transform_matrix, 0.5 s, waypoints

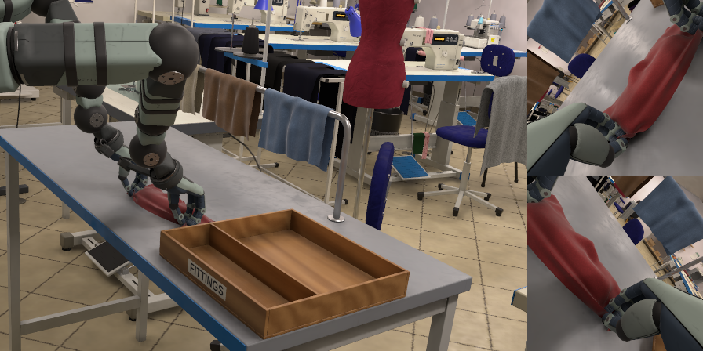R 516 -126 832, 5 1 -100, 99 13 5, 0, tips 13 37 102, 18 48 105, 3 47 104, -11 44 102. L 498 72 832, -1 -1 -100, -100 4 1, 0, tips 14 -37 102, 17 -47 104, 4 -47 103, -10 -45 102. Base. Camera -175 -1245 1354, 59 75 -30, 80 -60 9
right matrix: -0.127 0.990 0.054 0.516 0.992 0.127 0.009 -0.126 0.002 0.055 -0.998 0.832; gripper: 0.000; thumb: 0.013 0.037 0.102; index: 0.018 0.048 0.105; middle: 0.003 0.047 0.104; ring: -0.011 0.044 0.102
left matrix: -0.036 -0.999 -0.007 0.498 -0.999 0.036 -0.009 0.072 0.009 0.007 -1.000 0.832; gripper: 0.000; thumb: 0.014 -0.037 0.102; index: 0.017 -0.047 0.104; middle: 0.004 -0.047 0.103; ring: -0.010 -0.045 0.102
base: 0.000 0.000 0.000

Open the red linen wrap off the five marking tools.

right matrix: -0.129 0.990 0.048 0.516 0.992 0.129 0.007 -0.126 0.001 0.048 -0.999 0.839; thumb: 0.014 0.045 0.099; index: 0.017 0.042 0.103; middle: 0.003 0.045 0.104
left matrix: -0.034 -0.999 -0.011 0.498 -0.999 0.035 -0.007 0.073 0.007 0.011 -1.000 0.839; thumb: 0.014 -0.042 0.099; index: 0.018 -0.044 0.103; middle: 0.004 -0.046 0.103
